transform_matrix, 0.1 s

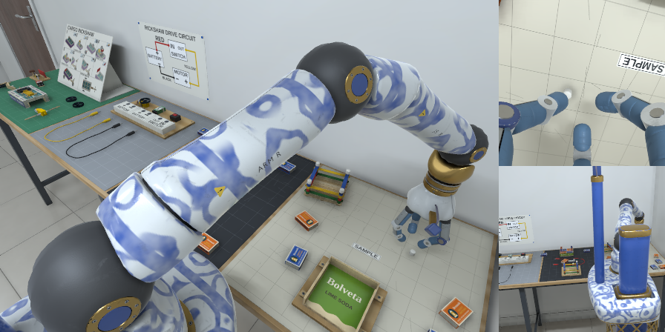R 603 -241 73, -1 1 -100, 28 96 1, 30, tips 0 -23 147, 20 12 147, -19 12 147. Base. Camera 25 -224 614, 62 50 -61, 63 -78 0
matrix: -0.959 0.283 -0.006 0.603 0.283 0.959 0.010 -0.241 0.009 0.007 -1.000 0.073; gripper: 0.030; thumb: 0.000 -0.023 0.147; index: 0.020 0.012 0.147; middle: -0.019 0.012 0.147
base: 0.000 0.000 0.000

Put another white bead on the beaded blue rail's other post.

matrix: -0.940 0.341 0.002 0.607 0.341 0.940 0.006 -0.254 0.000 0.006 -1.000 0.042; gripper: 0.031; thumb: 0.000 -0.024 0.147; middle: -0.019 0.011 0.147
